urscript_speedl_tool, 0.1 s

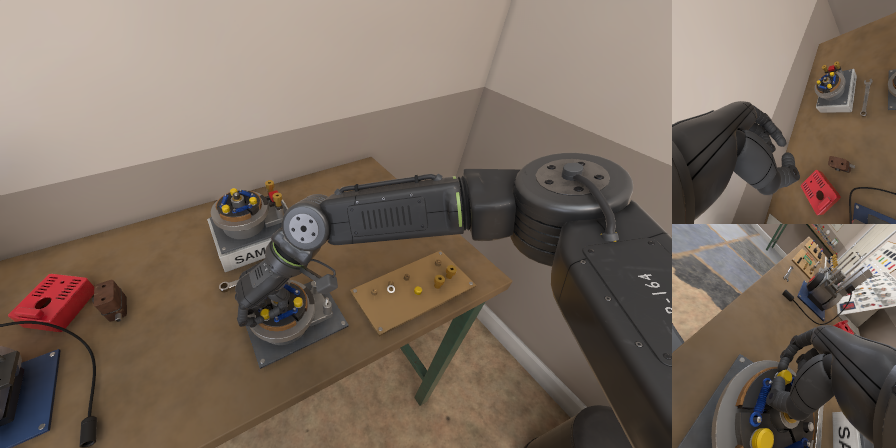R -118 471 275, 0 100 0, -93 0 -37, 3, tips 16 26 90, 19 47 92, 5 38 53, -8 36 47, -19 35 42. L -441 176 270, 0 100 0, -28 0 -96, 4, tips 15 -27 91, 15 -51 91, 6 -36 63, -8 -34 55, -18 -33 50. Base. Camera 542, 0 68 73, 100 0 0

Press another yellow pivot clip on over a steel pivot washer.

speedl(in_tool([0.000, 0.000, 0.000, 0.00, 0.00, 0.00]), a=5) # right
rq_move(255) # right
set_thumb([0.001, -0.025, 0.024]) # right
set_index([0.004, 0.020, 0.022]) # right
set_middle([0.000, 0.000, 0.000]) # right
set_ring([0.000, 0.000, 0.000]) # right
set_little([0.000, 0.000, 0.000]) # right
speedl(in_tool([0.000, 0.000, 0.000, 0.00, 0.00, 0.00]), a=5) # left
rq_move(243) # left
set_thumb([0.000, 0.000, 0.000]) # left
set_index([0.000, 0.000, 0.000]) # left
set_middle([0.000, 0.000, 0.000]) # left
set_ring([0.000, 0.000, 0.000]) # left
set_little([0.000, 0.000, 0.000]) # left
set_base([0.000, 0.000, 0.00])
